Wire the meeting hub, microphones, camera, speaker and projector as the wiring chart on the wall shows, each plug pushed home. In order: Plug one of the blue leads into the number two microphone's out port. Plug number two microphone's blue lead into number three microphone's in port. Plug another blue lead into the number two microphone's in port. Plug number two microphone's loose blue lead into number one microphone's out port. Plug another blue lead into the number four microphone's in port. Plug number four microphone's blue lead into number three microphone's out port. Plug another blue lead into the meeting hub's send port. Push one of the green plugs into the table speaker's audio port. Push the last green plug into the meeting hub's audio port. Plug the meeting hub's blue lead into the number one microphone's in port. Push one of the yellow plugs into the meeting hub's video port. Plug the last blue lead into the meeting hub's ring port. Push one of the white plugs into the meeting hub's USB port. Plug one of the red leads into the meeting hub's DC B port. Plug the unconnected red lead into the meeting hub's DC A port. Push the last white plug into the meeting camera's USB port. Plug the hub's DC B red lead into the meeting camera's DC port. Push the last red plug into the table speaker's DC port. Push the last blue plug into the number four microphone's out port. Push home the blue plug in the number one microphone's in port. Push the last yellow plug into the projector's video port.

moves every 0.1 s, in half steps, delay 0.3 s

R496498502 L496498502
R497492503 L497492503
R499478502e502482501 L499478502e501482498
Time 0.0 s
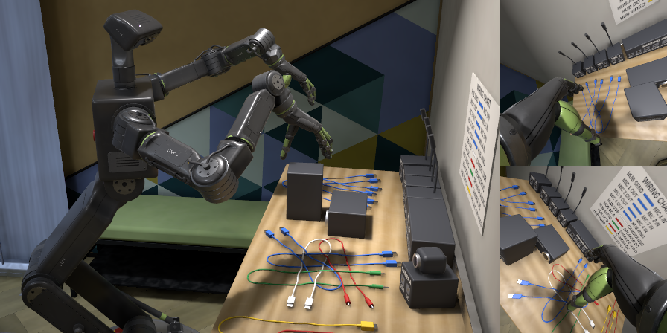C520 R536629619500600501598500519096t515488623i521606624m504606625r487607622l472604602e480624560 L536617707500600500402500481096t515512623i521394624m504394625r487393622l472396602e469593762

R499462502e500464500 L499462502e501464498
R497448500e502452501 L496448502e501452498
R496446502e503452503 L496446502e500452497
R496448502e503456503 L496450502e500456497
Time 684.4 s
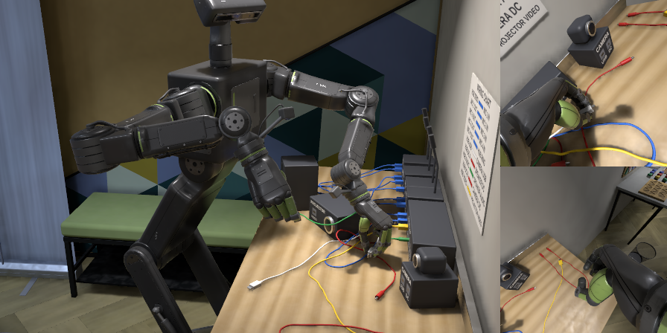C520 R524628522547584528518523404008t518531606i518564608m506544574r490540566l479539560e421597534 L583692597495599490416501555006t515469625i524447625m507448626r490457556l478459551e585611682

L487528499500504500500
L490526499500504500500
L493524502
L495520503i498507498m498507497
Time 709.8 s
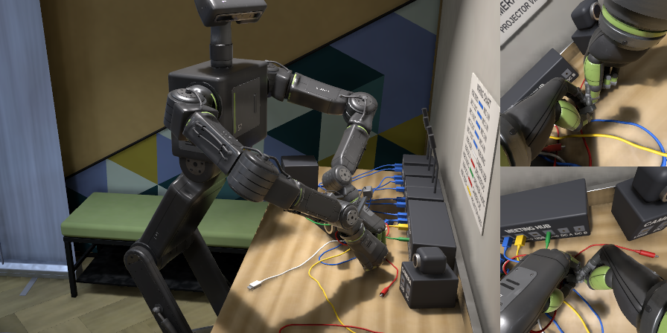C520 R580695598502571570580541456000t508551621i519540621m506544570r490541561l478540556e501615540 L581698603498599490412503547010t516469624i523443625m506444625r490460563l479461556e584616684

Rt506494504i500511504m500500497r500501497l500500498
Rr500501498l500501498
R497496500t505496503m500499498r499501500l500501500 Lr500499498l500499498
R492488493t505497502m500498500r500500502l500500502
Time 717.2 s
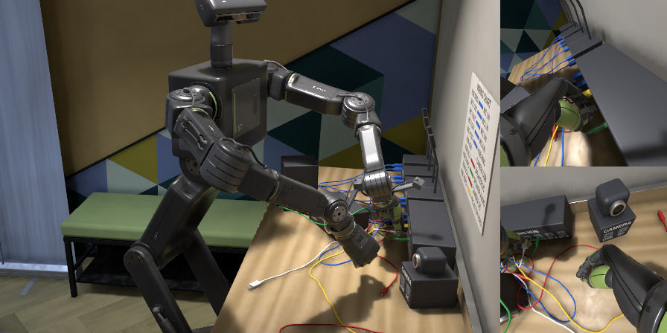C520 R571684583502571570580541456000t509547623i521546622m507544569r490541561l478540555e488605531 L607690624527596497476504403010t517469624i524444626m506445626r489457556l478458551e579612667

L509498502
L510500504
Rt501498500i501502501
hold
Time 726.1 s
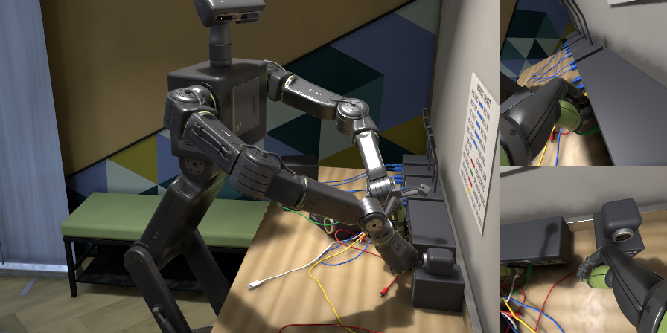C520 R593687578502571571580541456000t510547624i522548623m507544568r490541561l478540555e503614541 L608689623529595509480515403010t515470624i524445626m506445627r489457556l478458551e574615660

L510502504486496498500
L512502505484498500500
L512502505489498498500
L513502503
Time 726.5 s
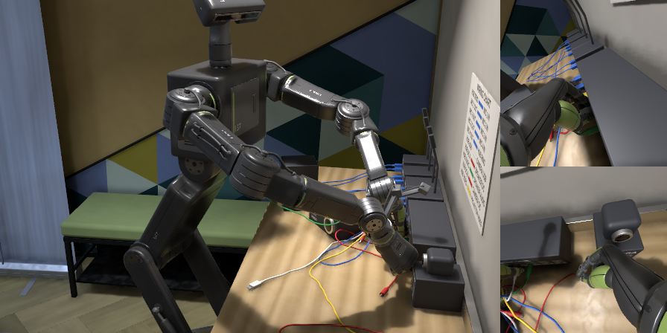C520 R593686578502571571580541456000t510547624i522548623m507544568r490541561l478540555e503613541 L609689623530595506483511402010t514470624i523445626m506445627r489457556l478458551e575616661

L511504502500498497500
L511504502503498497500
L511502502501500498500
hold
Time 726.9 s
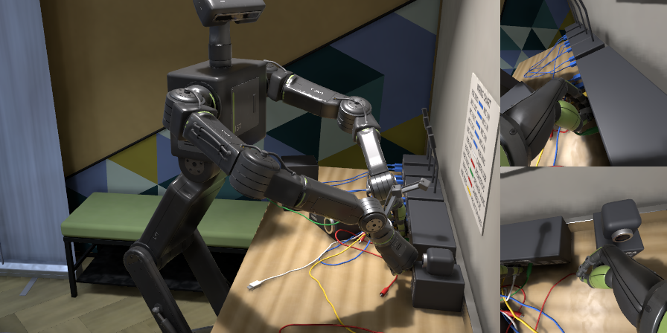C520 R593686578502571571580541457000t510547624i522548623m507544568r490541561l478540555e503614541 L609689623530595501484506402010t514470624i523445626m506446626r489457556l478458551e577615664

L510502504
Lt512442460i493530483
hold
hold
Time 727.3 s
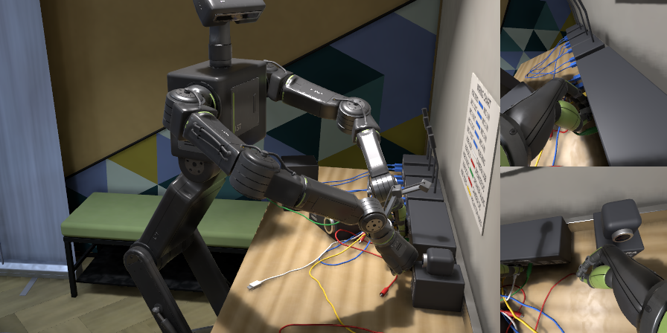C520 R593686578502571571580541456000t510547624i522548623m507544568r490541561l478540555e503614541 L609689623530595503484508402010t514470624i523445626m506446626r489457556l478458551e576615663

hold
L505500504t505465486i496516493m498517491
L500498503t499500500i499500500m500501500
Lt500502500i500498500m499498500
Lt500503499i501496500m499496499
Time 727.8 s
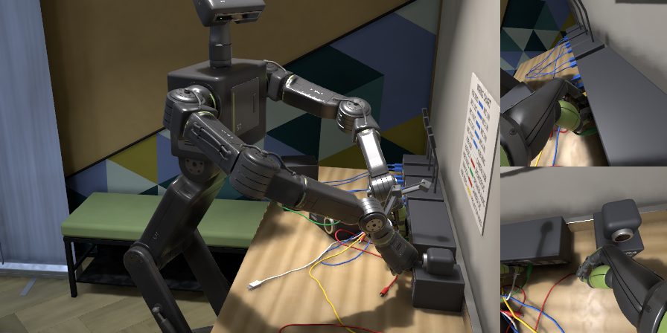C520 R593686578502571571580541457000t510547624i522548623m507544568r490541561l478540555e503614541 L609689623530595503484508402010t515470624i524445626m506446626r489457556l478458551e576615663

Lt501507499i501489499m500487499r500501502l500501501
L497498503t501505500i501488499m500485499r501503503l501503503
L496486505t500501500i501493499m499486499r500502506l501502505
L491474508t500496500i500498500m499488500r500501504
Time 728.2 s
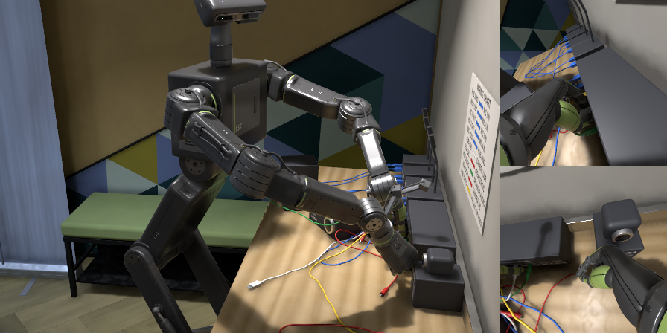C520 R594687578503571570580541456000t510547624i522548623m507544568r490541561l478540555e503613540 L609689623530595502484508402015t514474624i523443626m507444626r489457556l478458551e576615663

L481468510500500500500t500495500i500501500
L472466508m500501501r500500502l500499503
L469472508m500505501r500500502e507476504
L471482506m501506501r500500502e504474495
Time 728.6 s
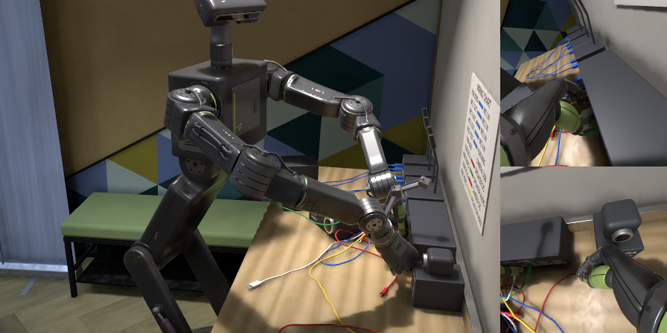C520 R594687578503571570580541456000t510547624i522548623m507544568r490541561l478540555e503613540 L608687623531595503484508402030t515476624i524433625m506430624r490460561l478461555e577613664

L483490504r500500502l500500501
Lm500502500r500500502
Ri499500500 Lr500500502
Ll501500501
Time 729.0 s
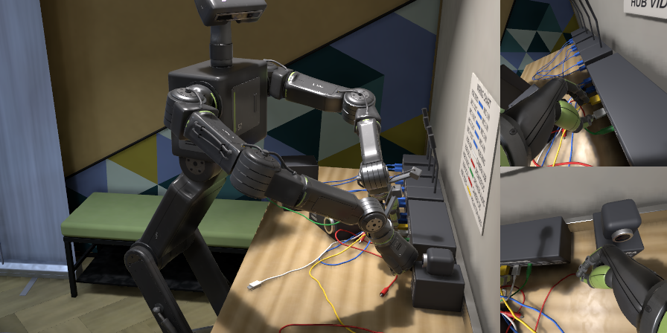C520 R594687578503571570580541456000t510547624i522548623m507544568r490541561l478540555e503613540 L603681625531595502484508402026t515473624i524433625m506432625r490460563l478460558e579608666

Lr500500501
Ll501501501
hold
Ri501500500
hold
Lt499504501i499494501m500504498
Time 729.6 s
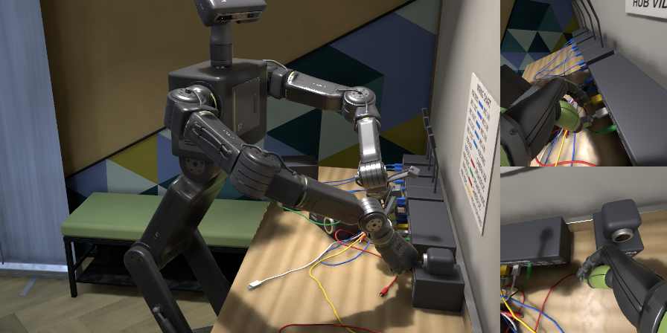C520 R594687578503571570580541456000t509547624i521548623m507544568r490541561l478540555e503613540 L602681625530595503484508402025t515473624i524433625m506433625r490460566l479461560e579608666

Lt499515503i497482503m499516486
Lt499529501i496469501m499521469
Lt501533498i495469497m500518460
Lt501525496i494480495m501506466
Lm501501481
Lm501500492
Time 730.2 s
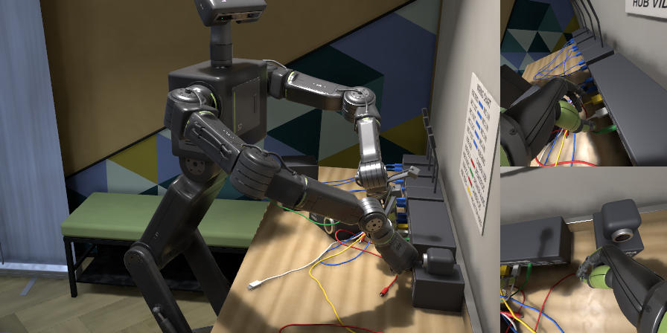C520 R594687578503571570580541456000t510547624i522548623m507544568r490541561l478540555e503613540 L602681625530595503484508402048t514494627i521408628m505453602r490460566l479461560e579608666

Lm500500497
Lm500500498
hold
Lt500491501i500503500
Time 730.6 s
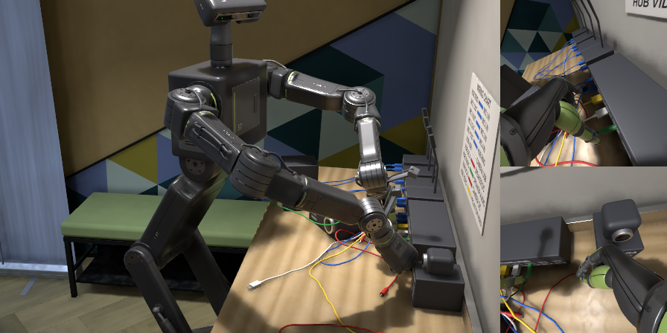C520 R594687578503571570580541456000t510547624i522548623m507544568r490541561l478540555e503613540 L602681625531595503484508402070t515512623i515399625m506456575r490460566l479461560e579608666

L500508503497502497500t500484501i500510500
L500518503493506496500t500484499
L500524503491506498500t500488493i500506498
L502520501491504498500t500488485i499508488
L500512500t500490485i500512482
L499504502497502500500t501488489i501510484
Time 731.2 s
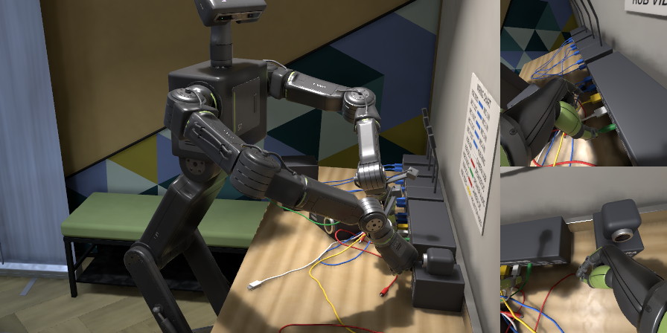C520 R594687578503571570580541456000t510547624i522548623m507544568r490541561l478540555e503613540 L602683624532595500482506402051t515498624i515409626m506456574r490460566l479461560e580609667

Lt501488495i501509492
Li501510498
Ri499500500 Lt501490499i501512500
Li501511500
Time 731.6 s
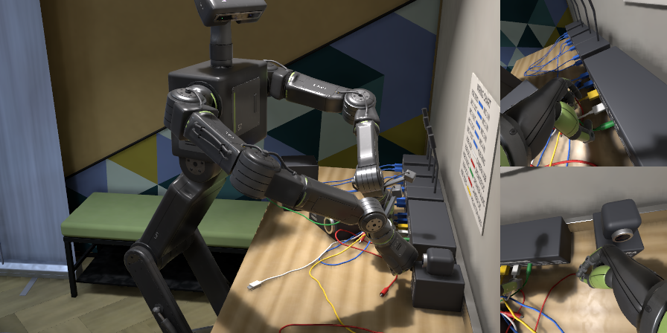C520 R594687578503571570580541456000t510547624i522548623m507544568r490541561l478540555e503613540 L602686624533594495480502402030t516484608i516422609m506456574r490460566l479461560e580610668

Li501505500
Lt500496500i500504500
Lt500499498i501507497m500500499r500500499l500500499
Lt500502500i500502500m500500501r500501500l500499500
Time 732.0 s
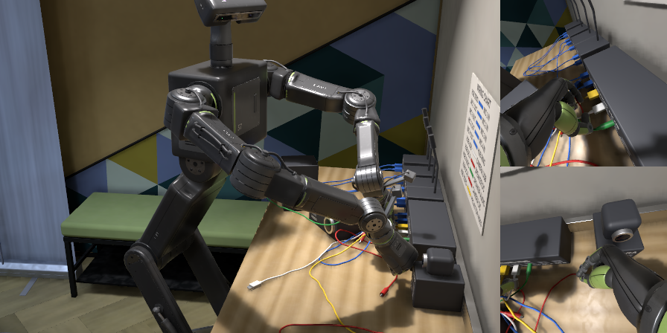C520 R594687578503571570580541456000t510547624i521548623m507544568r490541561l478540555e503613540 L602686624532594495480502402011t517472606i517435608m506456574r490460566l479461560e580610668

Ri501500500 L500500503t501499499i501503499m500500501r500500499l500499500
L503508503t501487495i502511494m500500498r500500498l500500498
L507520501t500498501i500498501m500499500r500499500l500501500
L506526500m500500501r500500501
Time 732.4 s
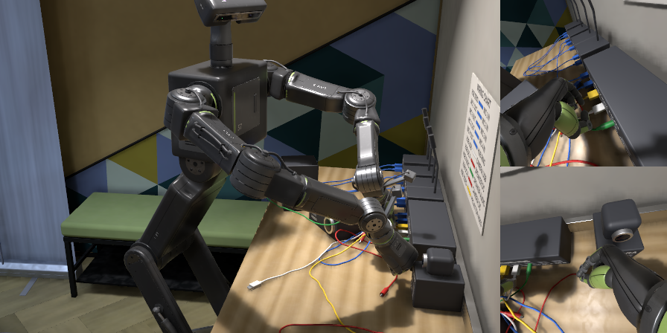C520 R594687578503571570580541456000t509547624i521548623m507544568r490541561l478540555e503613540 L602686624532594495480502402005t517469605i518441606m506457574r490460566l479461559e580610668

L503524500
L500520503
L500516503
L500510503
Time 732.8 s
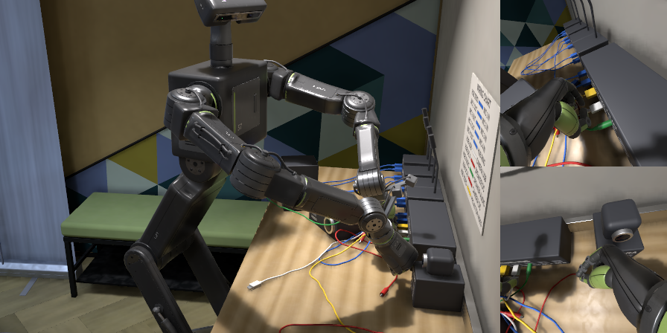C520 R594687578503571570580541456000t510546624i522548623m507544568r490541561l478540555e503613540 L603690624532594495480502402001t518465605i519441607m506456574r490460565l478461559e579612667

hold
hold
L500498500t500495500i500505500
L501498498
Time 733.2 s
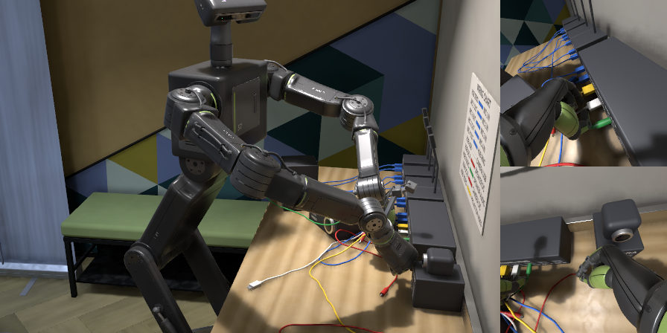C520 R594687578503571570580541456000t510546624i522548623m507544568r490541561l478540555e503613540 L604694624532594495480502402005t517467606i518438608m506457575r490460566l478461559e578614667

L503498497i500505500
Ri499500500 Lt500502500i500505500
L502500501i501505500
Li501505500
Lt501501500i500501499
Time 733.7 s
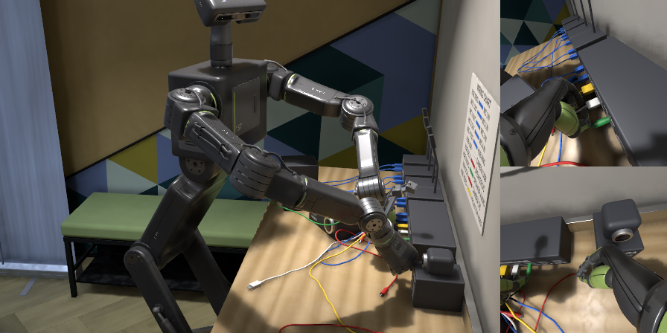C520 R594687578503571570580541456000t510546624i522548623m507544568r490541561l478540555e503613540 L604694623532594495480502402000t517464607i518443608m506457575r490460566l478461559e578614666

Lt501496498i500504497m500500499r500500499
Lt501493497i501507496m500500497r500500497l501499498
Lt502491496i502509495
Lm500500497r500500497l501499497
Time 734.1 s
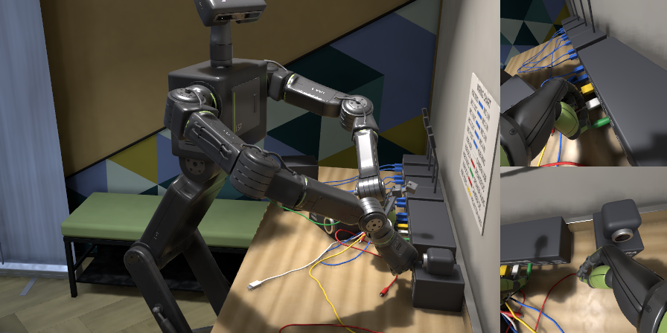C520 R594687578503571570580541456000t509546624i521548623m507544568r490541561l478540555e503613540 L604694623532595495480502402000t517466606i519446608m506457575r490460566l478461559e578614666

Lm500500497r500500497
Ri501500500 Lt501490495i500510494m500500497l500500498
L507496498500496500500t501488494i500511493m500500497r500500497l500500498
L510496498500492500500i500512493m500500497l500500498
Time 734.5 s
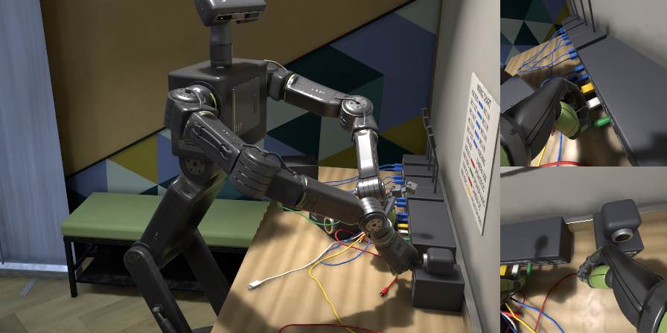C520 R594687578502571570580541456000t509546624i521548623m507544568r490541561l478540555e503613541 L604694623532595495480502402000t518464606i521448608m506457571r490460562l479460556e578615666

L513496498500492500500m500500497r500499497l500499498
L515496497500492500500m500500497l500499498
Lm500500497r500499498l500499498
hold
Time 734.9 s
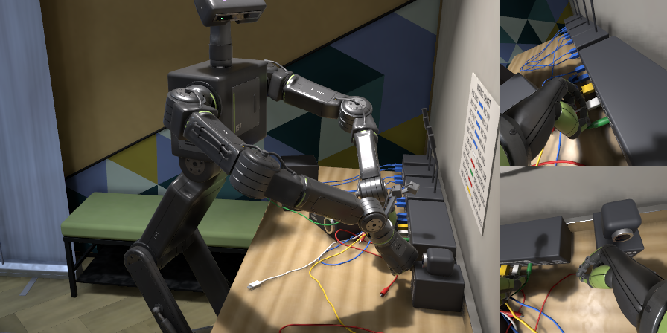C520 R594687578502571571580541456000t510546624i522548623m507544568r490541561l478540555e503613541 L604694623532595497484502401000t517463606i520448608m506457567r490460560l479460554e577615665

Lm500499498r500499498l500499498
Ri499500500
hold
Lr499498500
L513496501500498497500t503486492i503514491
L514496499500496497500t503483490i503517488
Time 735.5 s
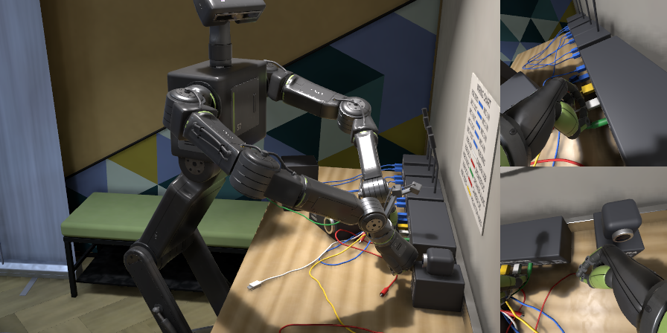C520 R593686578502571571580541457000t510546624i521548623m507544568r490541561l478540555e503614541 L604694623532595498486502401000t517463606i520447608m506456563r490458556l478458551e577615664

L517496499498492499500m500499500
L520496499500490500500
L521496500501490498500i504518488
L521496500500494497500
hold
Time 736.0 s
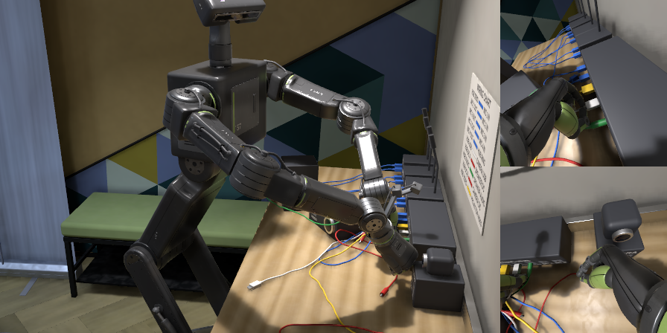C520 R593686578502571571580541457000t510546624i521548623m507544568r490541561l478540555e503614541 L605694623532595498489502401000t516462605i519447608m506455563r490457556l478458551e576616663

Ri501500500 L520494499
hold
Rt501500500
hold
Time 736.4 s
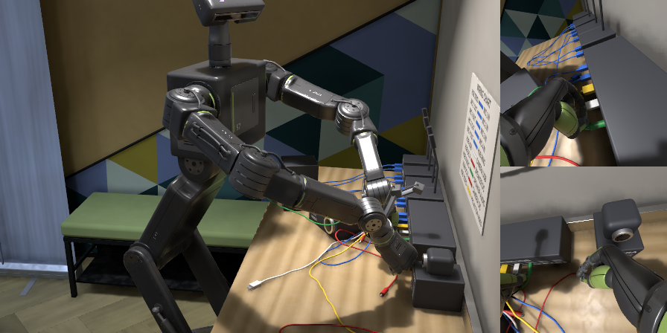C520 R593686578502571571580541457000t510546624i521548623m507544568r490541561l478540555e503614541 L605694623532595500494502400000t515461605i519447608m506455563r490457556l478458551e575617662

hold
L514494499500506497500t504489493i503512492m500500502r500501501l500501501
Ri499500500 L509496502500512497500t503498498i501501497m500503505r500501504l501502505
L505496504500514500500t502505501i499493500m500501507r500502505l500501506
Rt502500500 L499498504500514500500t502506501i499493500m500501509r500502508l501502507
L495498506500512500500t502506502i499493501
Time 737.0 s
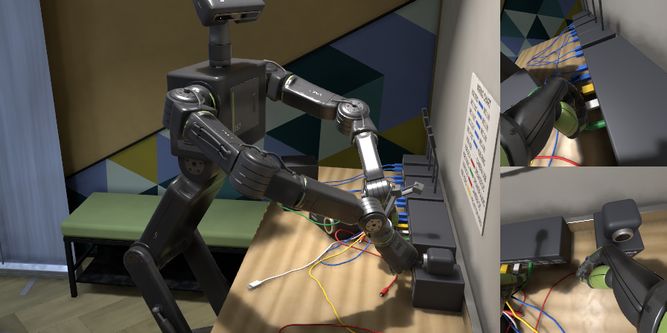C520 R593686578502571571580541457000t510546624i522548623m507544568r490541561l478540555e503614541 L605694623532595499492502400000t515461605i519447608m506455563r490457556l478458551e576616663

L493498508500510500500t501505502m500501503r500501503
Lt500505501i500499500m500500502r500500502
Lt500503501i500501500
Lr500500501
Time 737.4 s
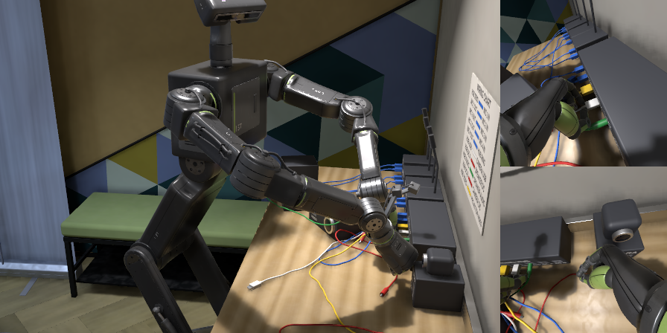C520 R594687578503571570580541456000t510546623i521548623m507544568r490541561l478540555e503613540 L605694623533594496482502402002t518465606i518439608m506457573r490460564l479461559e578615665

Lt499502501
hold
Lt499501500
L499498502
hold
L499496502t499500500
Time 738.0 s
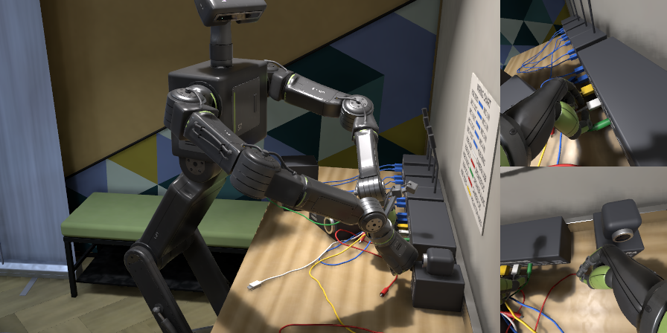C520 R594687578503571570580541456000t510546623i521548623m507544568r490541561l478540555e503613540 L604694624532594495480502402005t518468606i518439608m507457575r490460566l479461559e578614667

L499482502
L497466503
L489452506t500499500
L475446510
L462444510
L457446510e509464508
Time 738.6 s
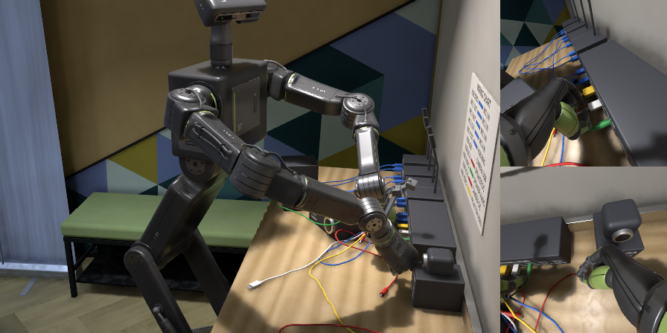C520 R594687578503571570580541456000t510546623i521548623m507544568r490541561l478540555e503613540 L604690624533594495480502402005t517468606i518439608m507457575r490460566l479461559e579612667

L462456510e504458495
L472468508
L485482503
hold
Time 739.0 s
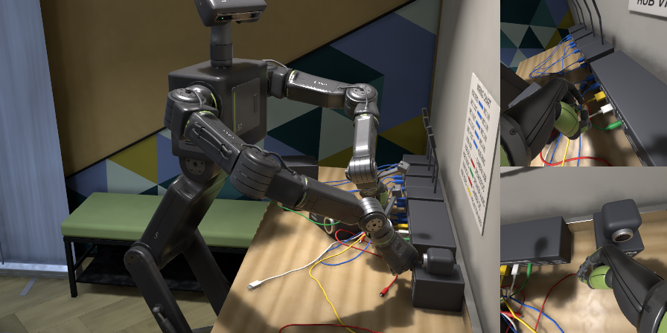C520 R594687578503571570580541456000t510546623i521548623m507544568r490541561l478540555e503613540 L597679625533594495480501402004t517467607i518439608m507457575r490460566l479461559e582605670

hold
L500498503
Rt501500500
hold
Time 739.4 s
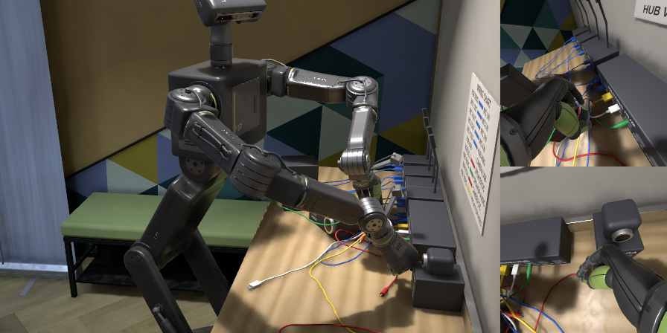C520 R594687578503571570580541456000t510546623i521548623m507544568r490541561l478540555e503613540 L593675626533594495480502402004t517467607i518439608m507457575r490460566l479461559e582601670

Ri501500500
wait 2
Rt502500500 Lt501503504i499496506
Ri499500500 Lt500515514i497482515
Lt500530518i497466517
Lt499538512i499465509
Lt498530503i500475500
Lt498517498
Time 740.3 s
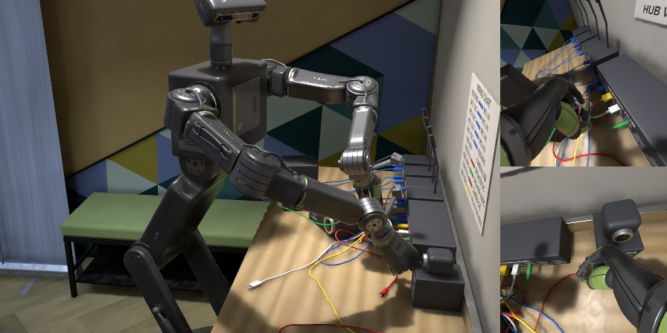C520 R594687578503571570580541456000t510546623i522548623m507544568r490541561l478540555e503613540 L593675626532594495480502402012t518471612i517433616m506457575r490460566l479461559e582601670

hold
hold
R488484495494504500500 L498500499502500501500t499495501i500505501
R476468488490510499500 L498500496502500504500t500489501i500511501
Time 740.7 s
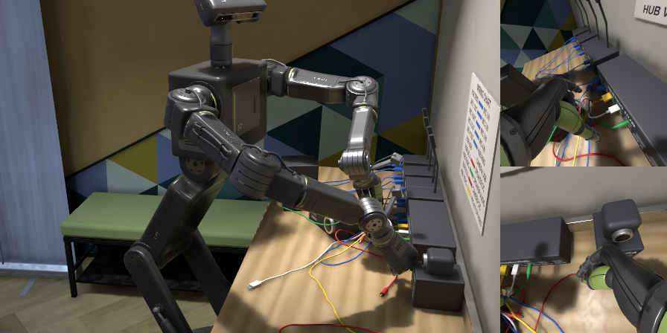C520 R594687578503571570580541456000t510546623i521548623m507544568r490541561l478540555e503613540 L593675626532594495480502402069t516510624i515396624m506457575r490460566l479461559e582601670

R462450480484516500500 L497498495505500507500t500486501i500516501
R447442473479520500500 L497498495505498507500t500488500i500513500
R447440454476524500500 L497500492505498510500t500488500i500513500
R454448434479526500500e454450476 L498500490506500511500t500487500i500513500e490498478
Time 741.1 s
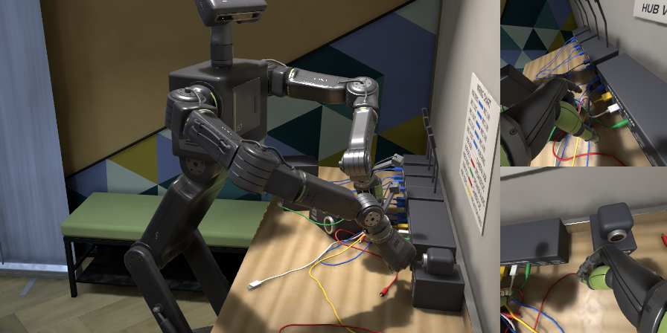C520 R592684576505574567578539451000t510546623i521548623m507544568r490541561l478540555e501608538 L593675626531595496480502402063t515507624i515401625m506457575r490460566l479461559e582601669

R467462413482528500500 L498502490508500512500t500487500i500513500e487490473
R476474400483526501500 L498504490508500509500t500489500i500512500e485494471
R480478395483526501500 L499506492506500508500t500491500i500512500
R481478396484526500500 L498508493505500507500t500491500i500511500
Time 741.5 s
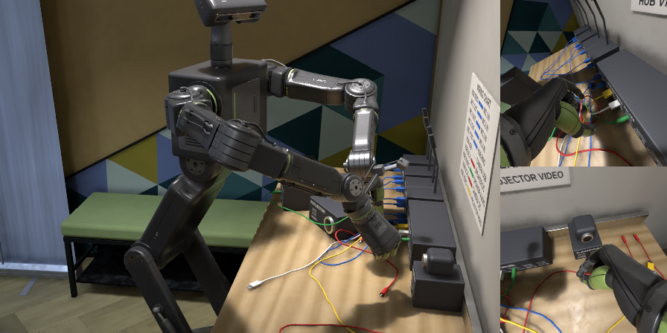C520 R582673565516584552568529433000t510546623i521548623m507544568r490541561l478540555e491594532 L592676624524597501480506402038t515491624i515419625m506457575r490460566l479461559e580601666

R480478395483526501500 L500508497503500505500t500491500i501511500
R480476395483524501500 L500508497502500504500t500490500i500505500
R482478402485524503500 L498510499t500490500i501505500
R482482413487522502500 L497510500502500501500t500493498i501508498m500500499r500500499
